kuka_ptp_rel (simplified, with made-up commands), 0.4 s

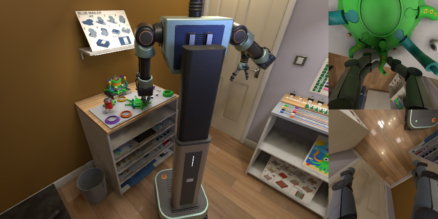R joints 6 59 78 58 -90 -100, 424 -592 1077, 0 0 -100, 0 100 0, 126, tips 0 -75 146, 12 74 147, -12 74 147. L joints 6 2 84 9 -94 142, 434 223 917, -7 -12 -99, 79 -61 2, 13, tips 0 15 145, 12 -15 147, -12 -15 146. Torso joints 945. Base. Camera -809 295 1625, 83 -15 -54, -17 -99 1

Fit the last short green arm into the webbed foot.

L: PTP_REL {A1 -0.07, A2 0.09, A3 -0.72, A4 -0.08, A5 1.20, A6 -0.19}
L: GRIP(0.1)
